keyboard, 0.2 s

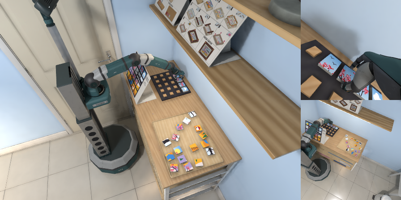R 209 1190 1271, -5 100 6, 95 3 30, 29, tips 15 16 124, 15 77 126, 6 44 67. Base. Camera 1227, -4 76 65, 100 6 0

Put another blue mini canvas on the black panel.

> f3 s1 i1 l1 x15
